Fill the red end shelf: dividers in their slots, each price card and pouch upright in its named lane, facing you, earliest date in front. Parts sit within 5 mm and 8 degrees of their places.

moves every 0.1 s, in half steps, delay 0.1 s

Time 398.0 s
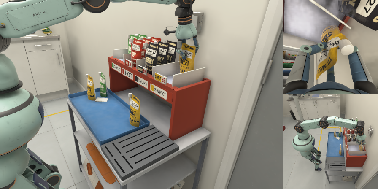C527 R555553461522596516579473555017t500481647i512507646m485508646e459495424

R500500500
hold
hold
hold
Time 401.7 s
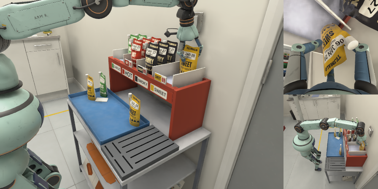C527 R558553462522595520573470561053t500466646i530517647m470517647e461500423

R502442500505498490500i500496500
R498442498505498494500
R496452498i500499500
R494466497502500498500i499502500
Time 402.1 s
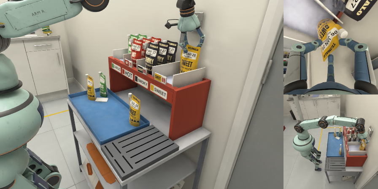C527 R558542462527593523571464560052t500466646i530514647m470517647e459494423

R479474488500500500500
R454474473498500502500
R430478461496502504500i500501500
R408482455495502508500
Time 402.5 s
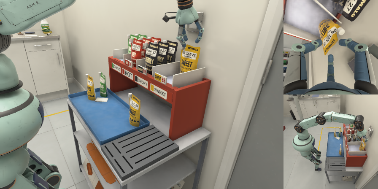C527 R554536459527593523571464560052t500466646i529516647m470517647e453480421

R399496460495502510500
R397508466493502511500
R400524476491502513500
R403542486491504513500
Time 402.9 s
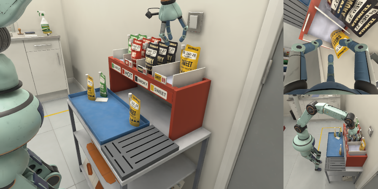C527 R532534450523595519574470560052t500466646i529516647m470517647e435457416

R410558495491504513500
R419568502491504513500
R429582507491502513500
R439588510493502511500
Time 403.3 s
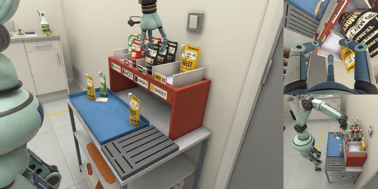C527 R512546448515598512578481560052t500466646i529516647m470517647e426450416

R446596513493504511500
R457598512491504511500
R467604511491502511500
R475606510493502509500
